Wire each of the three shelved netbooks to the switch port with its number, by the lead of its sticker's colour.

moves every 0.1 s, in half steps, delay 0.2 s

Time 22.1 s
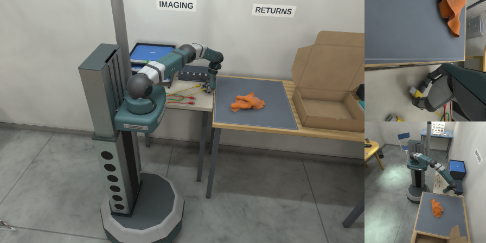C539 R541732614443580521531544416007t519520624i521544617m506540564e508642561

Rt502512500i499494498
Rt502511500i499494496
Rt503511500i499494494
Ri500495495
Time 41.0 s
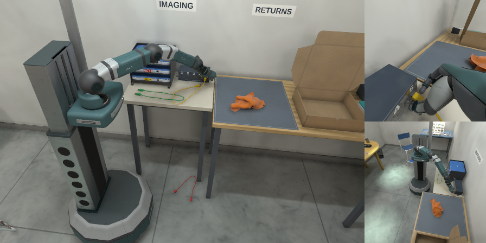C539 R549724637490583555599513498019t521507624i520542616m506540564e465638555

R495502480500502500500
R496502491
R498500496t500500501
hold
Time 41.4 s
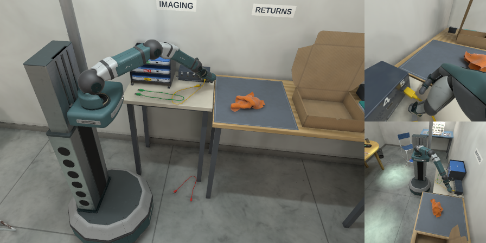C539 R548725632491583556599513496020t521506624i520541616m506540564e465634554

hold
Rt500501500
hold
R498500501
R495500503
R494500505500498500500
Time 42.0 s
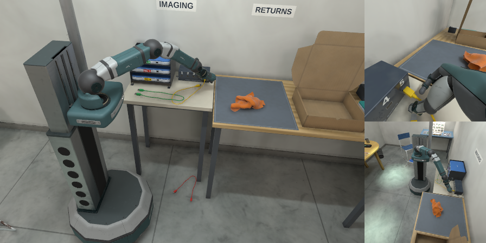C539 R548725632491583555599513496019t521506625i520541616m506540564e465634554

R497500508
R501502511
R501500511
R500498509
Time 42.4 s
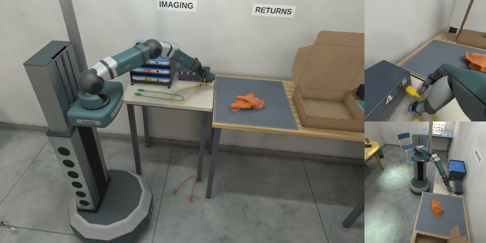C539 R547725633491583555599513497019t521506625i520541616m506540564e465635554

R501498511
R501500513500498500500i501502501
R502500514i501503503
R499498518i502506505
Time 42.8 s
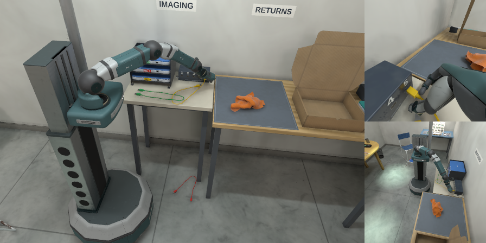C539 R548725634490583555599513498018t521506625i520539614m506540564e465636555

Ri502509507
Ri502512508
R496496506i501515509
R496498500i500518509
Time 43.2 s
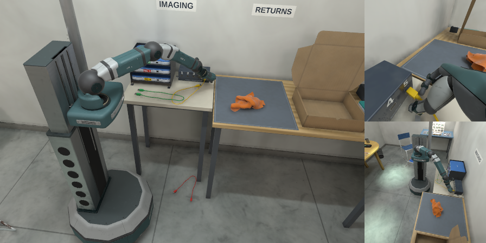C539 R548725634490583555599513498018t521506625i520538614m506540564e465637555

R498498501i499519509
Ri498512505
R506502499500502500500i500505503
R508502499i501496499
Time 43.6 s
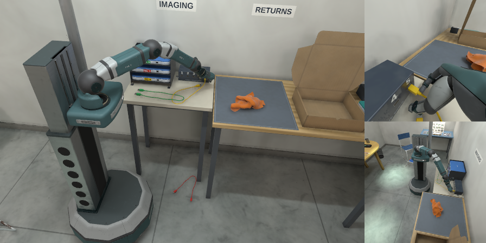C539 R546725635490583555599513498024t521507625i519550620m506540564e464635555

R506502493i501488495
R506500493i500490495
R510500493500502500500i500494496
R515498493
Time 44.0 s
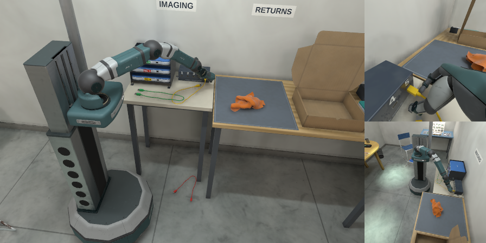C539 R548725634491583555599513498020t520506625i520544618m506540564e464635555

hold
R501498497
R496500502
hold
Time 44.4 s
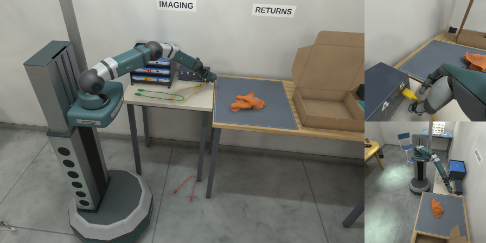C539 R550725633491583555599513497019t521506625i520541616m506540564e465636554

hold
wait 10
R494500501
R487500501500498500500
R487500506
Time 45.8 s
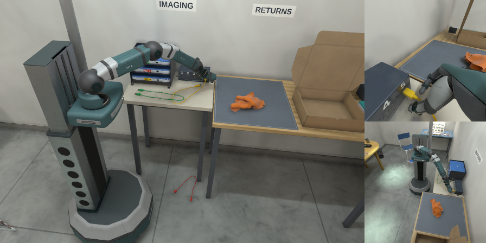C539 R549725633491583556599513497019t521507625i520541616m506540564e465636554

R493500510
R498498510
R500500509500498500500
R502500508
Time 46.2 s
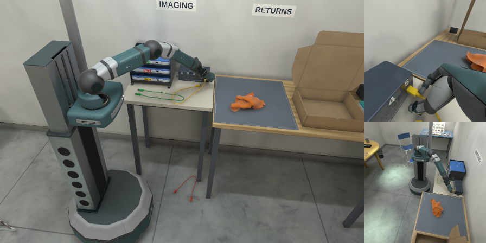C539 R547725635491583555599513498019t521506625i520541616m506540564e464635555

R501500511
R501498513i501502502
R500498513i501504503
R498498514i502506505
